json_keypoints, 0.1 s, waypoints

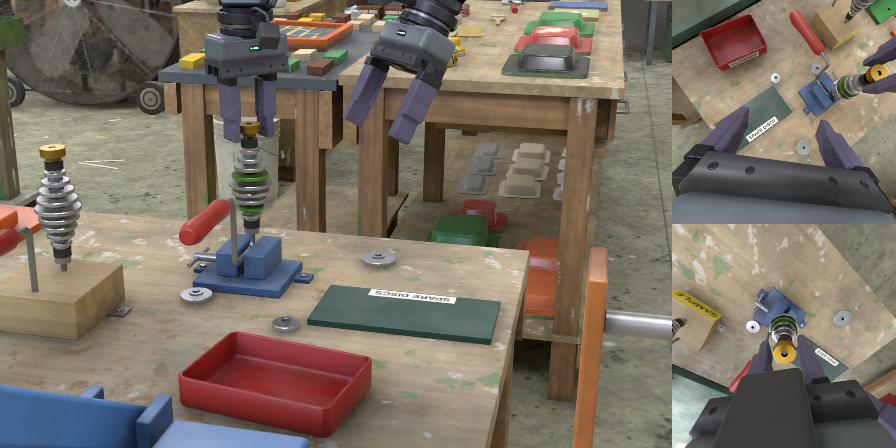R 316 -83 203, 0 0 -100, -75 67 0, 38. L 340 92 227, 35 -35 -87, -71 -70 0, 94. Base. Camera 1508 345 513, -91 -24 -33, -25 97 0
{"right": {"points": [316.4, -83.3, 323.0, 337.8, -102.3, 202.9, 294.6, -63.7, 203.1]}, "left": {"points": [297.1, 134.4, 331.3, 299.0, 51.9, 227.2, 380.1, 132.0, 227.6]}, "base": [0.0, 0.0, 0.000]}

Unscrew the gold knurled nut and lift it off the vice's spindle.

{"right": {"points": [316.2, -83.0, 323.0, 331.8, -107.0, 202.9, 300.4, -58.4, 203.1]}, "left": {"points": [297.6, 134.5, 331.3, 299.6, 51.5, 227.6, 380.0, 132.4, 227.0]}, "base": [-0.2, 0.3, 0.000]}
